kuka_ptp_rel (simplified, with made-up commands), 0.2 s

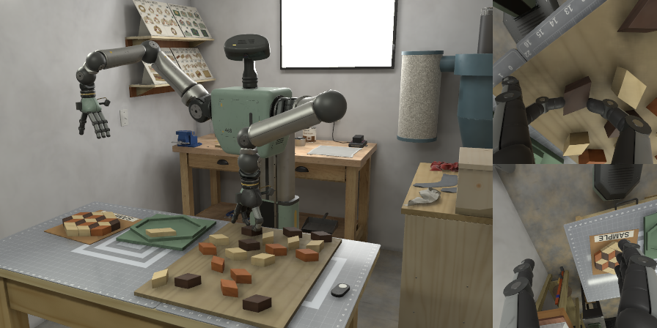R joints -10 137 2 93 -74 45 15, 445 -533 1274, 0 0 -100, 0 100 0, 126, tips 0 -75 145, 23 74 147, 0 74 147, -23 74 147. L joints 109 49 -123 130 -68 -3 50, 395 233 997, 0 1 -100, 45 89 1, 29, tips 0 26 129, 23 -90 139, 0 -21 130, -23 -91 139. Torso joints 837. Base. Camera 1565 1071 1570, -79 -57 -23, -58 81 -2

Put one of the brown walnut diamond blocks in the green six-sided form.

R: PTP_REL {A1 0.07, A2 -0.01, A3 0.00, A4 0.07, A5 -0.02, A6 -0.02, A7 0.03}
L: PTP_REL {A1 2.21, A2 1.05, A3 1.35, A4 1.23, A5 -1.40, A6 2.43, A7 -0.01}
L: GRIP(14.7)
L: SET_thumb({thumb_x 0.0, thumb_y -1.6, thumb_z 0.7})
